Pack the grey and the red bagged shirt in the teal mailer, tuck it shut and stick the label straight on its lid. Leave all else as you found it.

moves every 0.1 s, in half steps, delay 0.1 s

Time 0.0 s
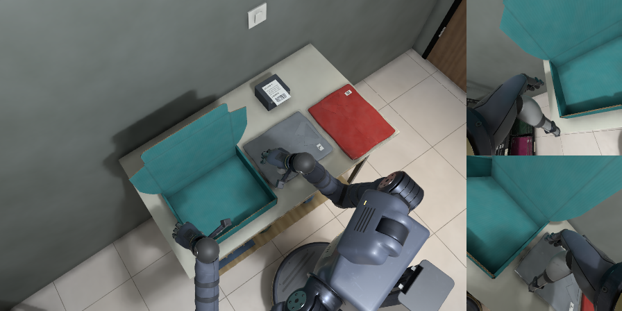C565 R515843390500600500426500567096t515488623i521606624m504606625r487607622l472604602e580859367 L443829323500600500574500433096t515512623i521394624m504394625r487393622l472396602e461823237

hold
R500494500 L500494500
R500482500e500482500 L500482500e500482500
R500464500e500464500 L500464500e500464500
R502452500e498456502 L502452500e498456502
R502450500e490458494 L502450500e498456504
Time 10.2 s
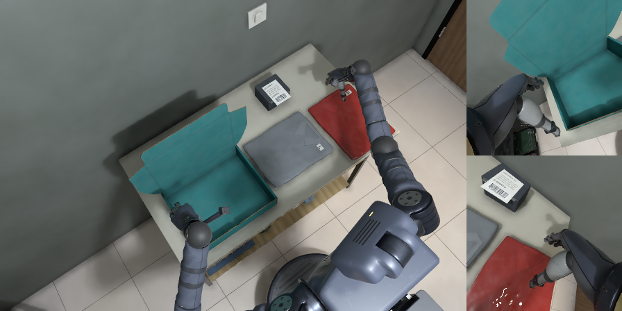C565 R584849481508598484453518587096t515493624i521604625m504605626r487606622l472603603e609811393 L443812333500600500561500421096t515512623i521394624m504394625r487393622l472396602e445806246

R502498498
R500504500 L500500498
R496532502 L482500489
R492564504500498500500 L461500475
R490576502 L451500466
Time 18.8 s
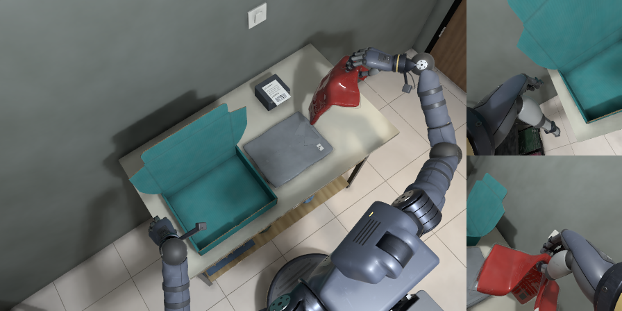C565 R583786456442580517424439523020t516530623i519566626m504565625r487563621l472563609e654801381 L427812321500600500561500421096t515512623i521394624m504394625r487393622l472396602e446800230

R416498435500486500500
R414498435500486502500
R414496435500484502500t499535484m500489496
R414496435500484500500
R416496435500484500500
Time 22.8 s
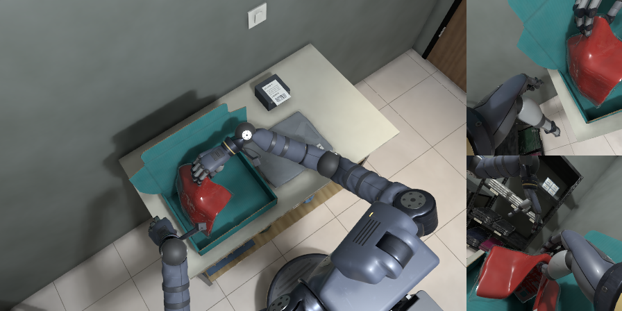C565 R452810367454582466434443452020t514530623i519565625m504565625r487564622l472563609e561808378 L427812321500600500561500421096t515512623i521394624m504394625r487393622l472396602e446800230

R547536532e543522516
R547542530
R543546530
R541548527t501536484i500478492m500490496r501494498l499498500
R537550523500500498500
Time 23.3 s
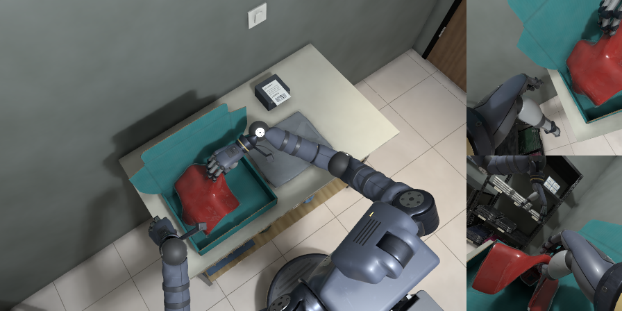C565 R464821375453582466434442452020t513529624i520564625m504565625r487564621l472562609e573815381 L427812321500600500561500420096t515512623i521394624m504394625r487393622l472396602e446800230

R535554523502500498500
R531558521502498496500r500494498l500500499
R527562519502498496500
R522564513504500496500
R518564511504500494500t502536484i499479491l500498500
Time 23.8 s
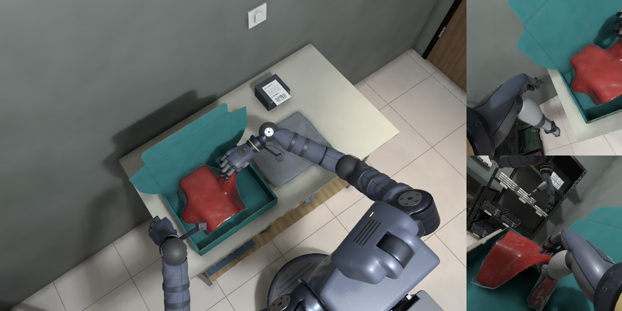C565 R473836381455583467433445451020t513529624i521565625m504565625r487564621l472563609e580820380 L427812321500600500561500421096t515512623i521394624m504394625r487393622l472396602e446800230

R514558508
R510554506502500496500
R506550504504500496500
R504546502504500496500t502528489i500484494m500493497r501496499l500499500
R506532502t500510497i500494498m500497499r500498500
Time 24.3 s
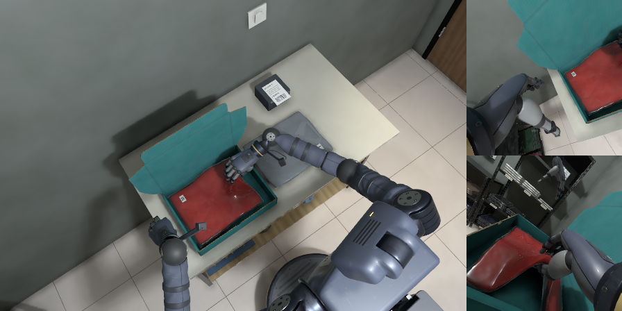C565 R477853384459586470431449449020t513529624i520564625m503565625r487564621l472562609e581823377 L427812321500600500561500421096t515512623i521394624m504394625r487393622l472396602e446800230

R506516502t500499500i500501500m500501500r500501500l500501500
Rt500498500i500502500m500502500r500502500l500502500
R502500502t500498500i500503500m500504500r500504500l500503500
Rt500497500i500504500m500504500r500505500l500505500
Rt501488500i500512500m500511500r500511500l500516500
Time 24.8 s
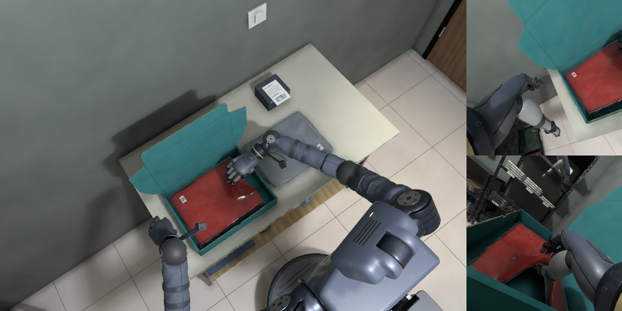C565 R478858384460587471430450449026t513526624i521567625m503567625r487566622l472564609e581824376 L427812321500600500561500421096t515512623i521394624m504394625r487393622l472396602e446800230

Ri500510500r500511500l500513500
Rt501492500m501507500l501512500
Rt501498500
R502496502t501499500i500502500m501502500r500502500l500504500
R512478506m500502500r500502500l500502500
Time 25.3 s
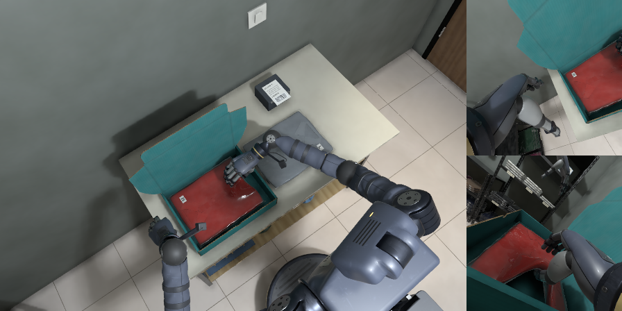C565 R478858384460587471430450449048t514515624i521578625m504578626r487579622l473581609e581824376 L427812321500600500561500421096t515512623i521394624m504394625r487393622l472396602e446800230

R522456513t500497500i500504500m500504500r500503500l500503500e527492521
R525436517t500497500r500503500e531484529
R525420519502502498500t500496500i500503500m500503500r500503500l500503500
R527410519502506494500t500496500i500504500m500504500r500504500l500504500
R533412523500514488500
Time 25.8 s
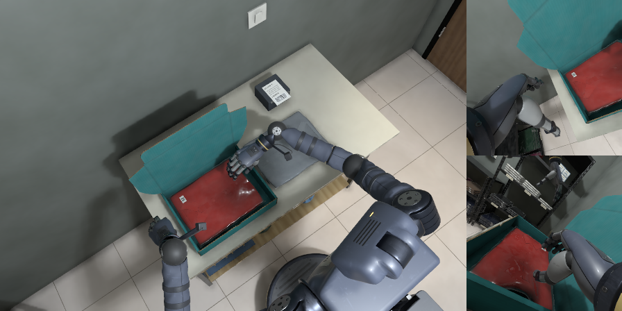C565 R483844388460587472429451449055t515512624i521582625m504582626r487582622l473585609e587821382 L427812321500600500561500421096t515512623i521394624m504394625r487393622l472396602e446800230

R543436532499530482500t500494500i500506500m500506500r500506500l500505499
R553464540497544478500t500497500i500503500m500503500r500503500l500502500
R554484544497550476500t501494500i500506500m500506500r500506500l500504499 L502498500
R553496542495550474500t501497500i500503500m500503500r500503500
R553502542495552474500t500494500i500506500m500506500r500506500l500504498
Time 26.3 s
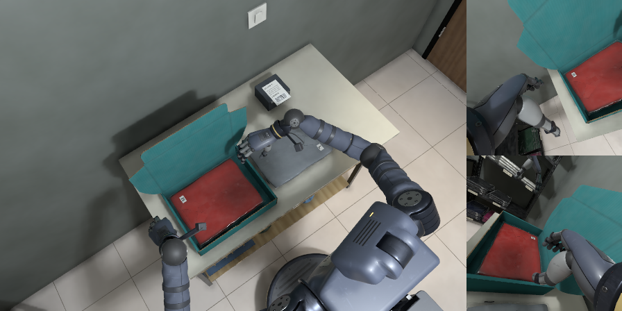C565 R496829398469593482410465475067t515506624i521588625m504588626r487588622l472591609e603816389 L427812321500600500561500420096t515512623i521394624m504394625r487393622l472396602e446800230

R551502542497552474500t500497500i500502500m500502500r500503500l500503499
R548504544497552476500t500494500i500505500m500505500r500505500l500505498
R546504546497552476500t500497500i500503500
R544510548495552476500t500494500i500506500m500506500r500506500l499505498
R540514551495552476500t500497500i500503500m500503500r500503500
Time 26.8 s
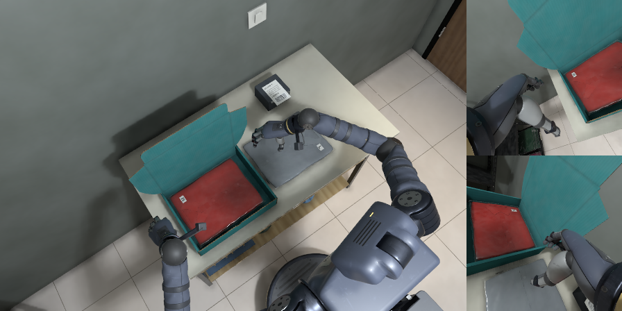C565 R510831410485598490404488523081t515499624i521595625m504595626r487595622l473596607e614811392 L427812321500600500561500421096t515512623i521394624m504394625r487393622l472396602e446800230

R534520555495552476500t500495500i500505500m500505500r500505500l500504498
R526526561497552476500
R516534569497554478500t500495500i500505500m500506500r500506500l500504498
R505546574497554480500m500504500r501504500
R489560584497552482500t500496499i500504499m500505500r501505500l500503498
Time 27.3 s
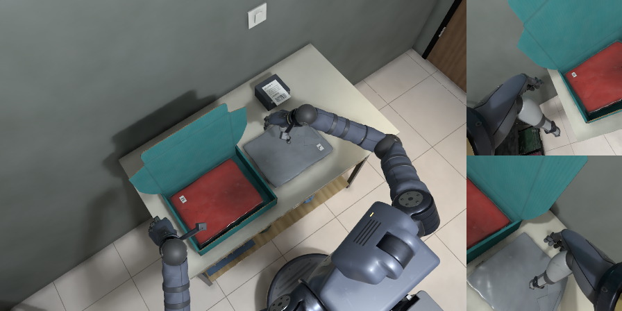C565 R519837426502599489427509568094t515492624i521602625m504601626r487602622l472601604e611809394 L427812321500600500561500421096t515512623i521394624m504394625r487393622l472396602e446800230

R477568583497546486500l500502499
R482544549498526492500r500502500
R491516516502508498500
hold
hold
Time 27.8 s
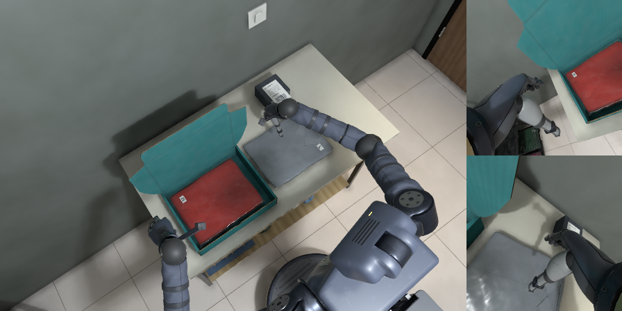C565 R516849442508598484454518587096t515488623i521606624m504606626r488607622l472604602e596808394 L427812321500600500561500421096t515512623i521394624m504394625r487393622l472396602e446800230

hold
hold
hold
R498500500
hold
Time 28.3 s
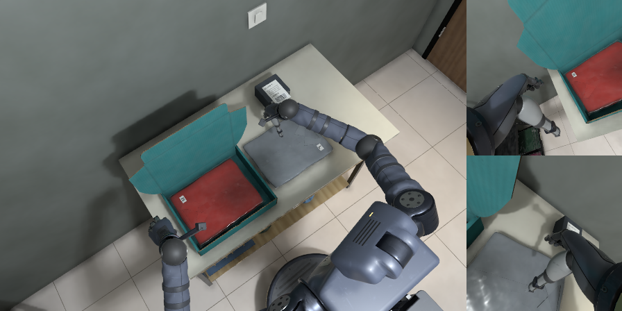C565 R516849442508599485454517587096t515488623i521606624m504606626r488607622l472604602e597808393 L427812321500600500561500421096t515512623i521394624m504394625r487393622l472396602e446800230

hold
hold
R500538504
R500574506
R500582504
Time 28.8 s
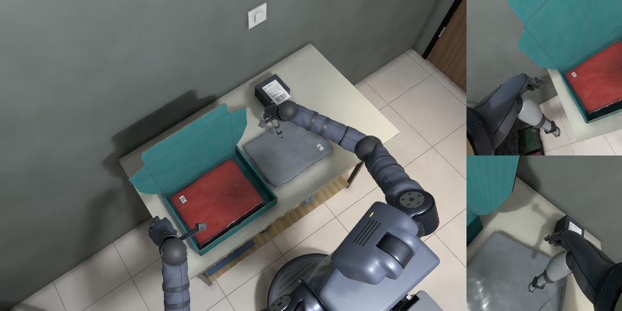C565 R516855443508598485454517587096t515488623i521606624m504606626r488607622l472604602e596809393 L427812321500600500561500421096t515512623i521394624m504394625r487393622l472396602e446800230

R500570506500502500500
R500560502
R502546496
R515526477
R530506457e552516496
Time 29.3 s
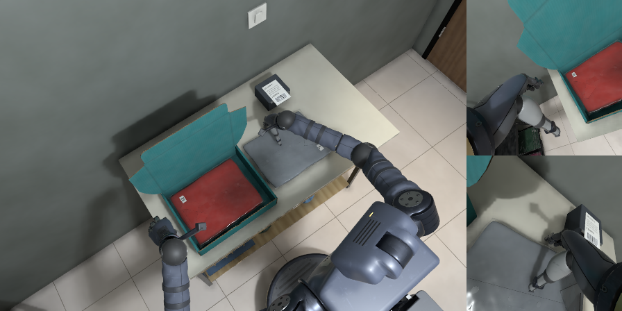C565 R517872442508598484454518587096t515488623i521606624m504606626r488607622l472604602e594815389 L427812321500600500561500421096t515512623i521394624m504394625r487393622l472396602e446800230

R538498449
R538498445
R536498445
R534500447
R534500447r500499500
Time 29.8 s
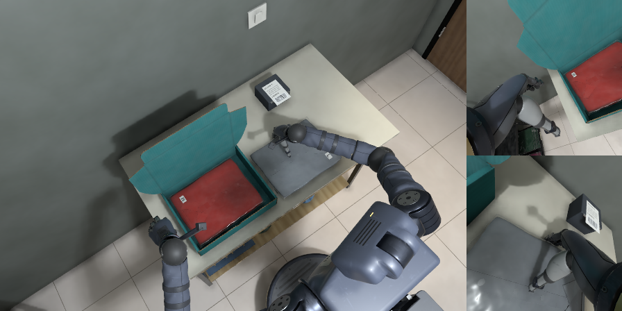C565 R526872428508599485454517587096t515488623i521606624m504607626r488608622l472604602e609819386 L427812321500600500561500421096t515512623i521394624m504394625r487393622l472396602e446800230

R536500447
R538500447
R536500449
R525498459
R515496475r500498500e518496499
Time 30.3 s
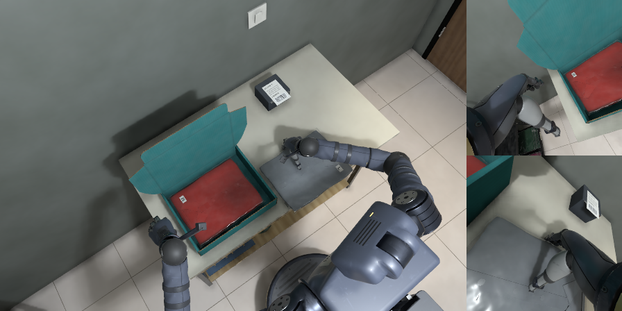C565 R536872414508599485454517587096t515488623i521606624m504607626r488607621l472604602e622822382 L427812321500600500561500421096t515512623i521394624m504394625r487393622l472396602e446800230

R500488498e502492508
R489476516t500502501i500497501m500497500r500499500l500498501
R492452514t500508502i500496501r500498500
R502438498502500500500t500519504i500490503m500494500r500497501l500497502
R521456473514498506500t500503501i500497501m500501500r500495500
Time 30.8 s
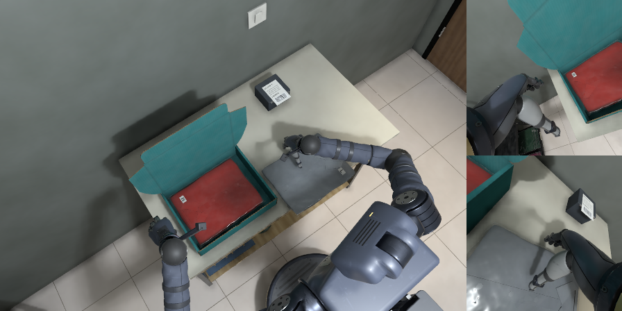C565 R535864414508599485455517587096t515492624i521602625m504604626r488605621l472602603e623820384 L427812321500600500561500421096t515512623i521394624m504394625r487393622l472396602e446800230

R540484447525498515500t501510502i500494501m500498500r500494500l500496502
R548498436531496519500t500494498i500500499m500497500r500498500l500499500
R548500434533496519500t500498499i500501499r500495500l500498501
R546502434531496519500t500496498i500505498m500496500l500501500
R546504434531496519500t500501499i500501498m500496500l500494503e576488455
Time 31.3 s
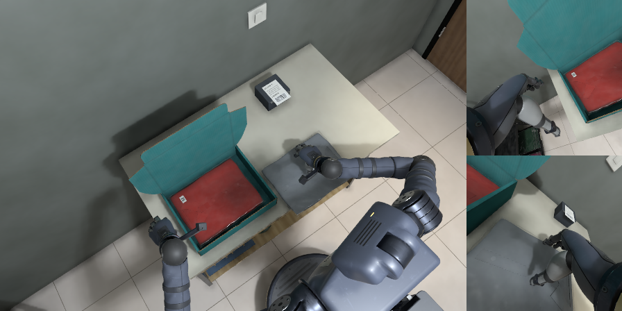C565 R546860400493599511452487587085t515497625i521594627m504600626r488598622l472600605e640819377 L427811321500600500561500420096t515512623i521394624m504394625r487393622l472396602e446800230

R546504436531496519500i500498498m500496500r500495500
R546502436531496519500t500504500m500496500r500495500l500496502
R548502436533496519500t500504500m500495500r500495500l500497501
R548504436533496519500t500505500i500496500m500495500r500495500l500496501
R546506436531496519500t500504500i500495500m500495500r500495500l500496501e542488453
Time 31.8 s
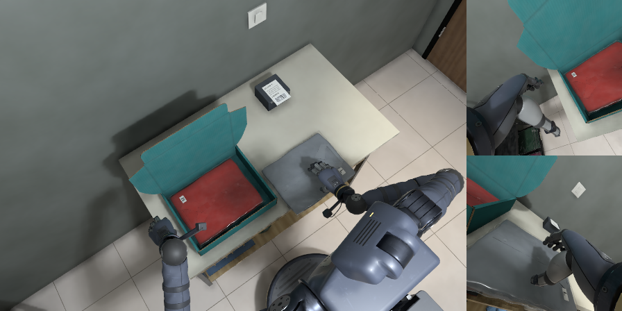C565 R558859384475588540454453576076t515502625i521592625m504593626r488591622l473592608e659816363 L427812321500600500561500420096t515512623i521394624m504394625r487393622l472396602e446800230

R546506438531498519500t500504500m500495500r500495500l500495501e531492459
R546506438533498519500t500504500i500496500m500495500r500495500
R542506441531496517500t500504500i500496500m500495500
R527506463518496511500t500504500i500496500m500495500
Rt500506500m500498500
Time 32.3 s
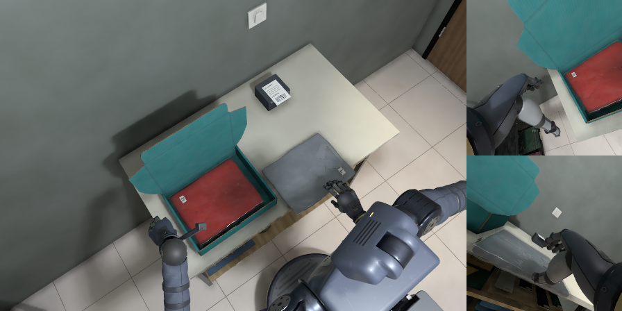C565 R569860368459568561463427557063t515508625i521585625m504586626r488584622l473587609e668814351 L427812321500600500561500421096t515512623i521394624m504394625r487393622l472396602e446800230

R500502500t501518498i500491499m500495499
Rt500503500i500498500m500498500
Rt500497500i500501500m499500500
Rm500502500
R502500500
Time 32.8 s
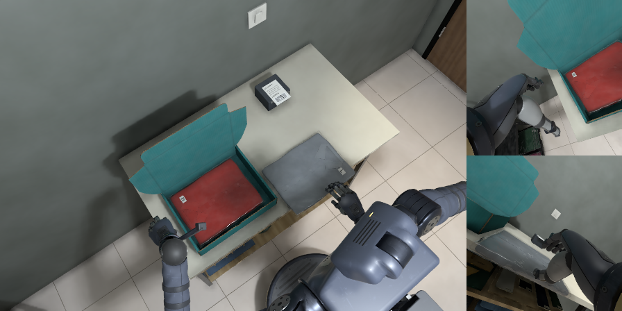C565 R569860367459567562463426556053t515514624i521582625m504582625r488584622l473586609e668814350 L427812321500600500561500421096t515512623i521394624m504394625r487393622l472396602e446800230

R504498500
hold
R500500500502500500500
hold
hold
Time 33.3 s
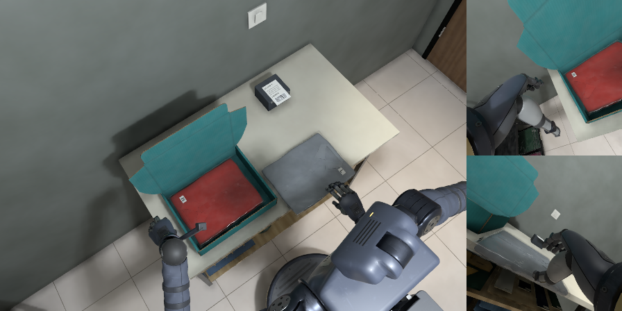C565 R570860367459567562463425555057t515511624i521583625m504584625r488584622l473586609e668814350 L427812321500600500561500421096t515512623i521394624m504394625r487393622l472396602e446800230

R502524502512500506500t500501500i500499500m500499500r500499500l500498500
R502548504521500515500i501500500m500500501r500498500l500497500
R500554502525500519500t500506500i500497500m500499500
R498552504525500519500t500503500i500497500m500497500r499497500l500498500
R494548512523498515500t500507500i500496500l500498500
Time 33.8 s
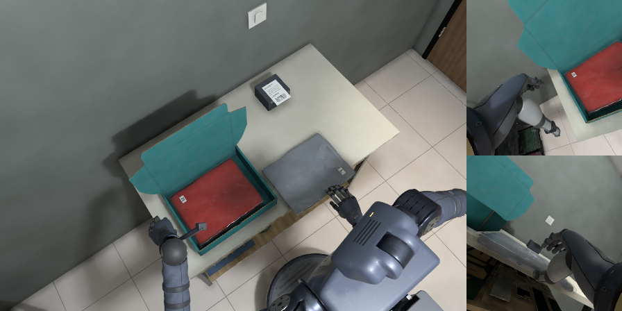C565 R570868368452551572472414543053t515514624i521582625m504583625r488582622l473584609e665820346 L427812321500600500561500421096t515512623i521394624m504394625r487393622l472396602e446800230

R487538522518498511500t501517497i500490499m500494499r500495500l500496500
R481524527510500506500t499500500i500499500m500499500
R479512533t500510498i500493499m500496499r500495500l499495500
R477506535t499495501i500500501m500498500l499498500
R479504531t500504500i500497500m500499500l500498500
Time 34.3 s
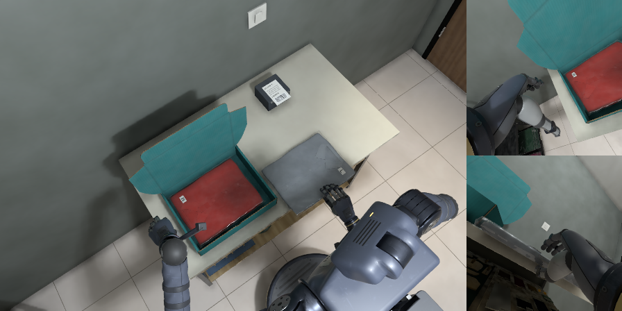C565 R565876376449539577478408532038t515523623i521574625m504578625r488576622l473578609e656829345 L427812321500600500561500421096t515512623i521394624m504394625r487393622l472396602e446800230

R487502520t501512498i500494499m500497500r500496500l500496500
Rt500497501i500501500m500498501r501500500l500499500
Rt500493501r500501500
R500500500t499494501i500502500m500497500r500496500l500496500
Rt500499500m500489500r500488500l500488500
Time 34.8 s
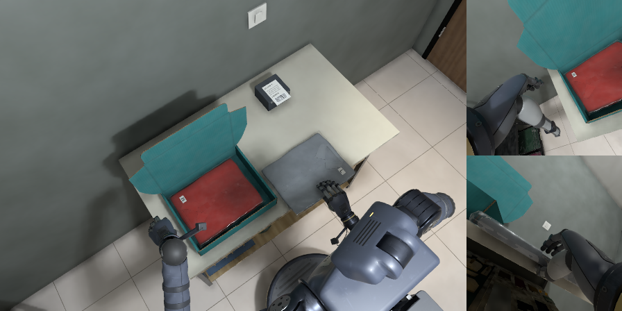C565 R563876379449539576478408532038t515521624i521574625m504575626r488575622l472576609e654830346 L427812321500600500561500421096t515512623i521394624m504394625r487393622l472396602e446800230

Rt500501500i500500501m500488500r500488500
Ri500501501m500488500r500494500
Rt501508499i500497500m500500499r500501499l500502500
Rt502524493i500488497m500497497l500504500
Rt504537486i499480494m500493495r500501499
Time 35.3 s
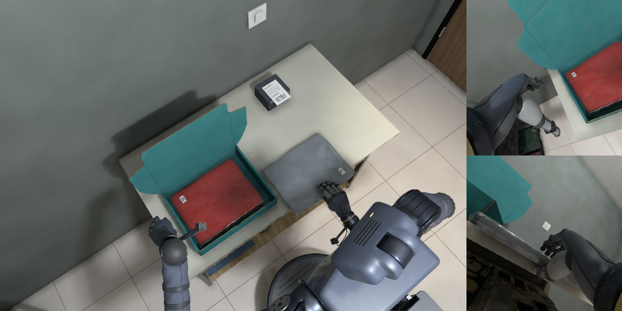C565 R563876379449539577478408532031t515524624i521572625m504568626r487566622l472566609e654830346 L427812321500600500561500421096t515512623i521394624m504394625r487393622l472396602e446800230

Rt503534485i499482494m500487494r501492498
Rt503533486i499480494m501484494l500498500
hold
Rm501484494
Rr500491497
hold
R500496500
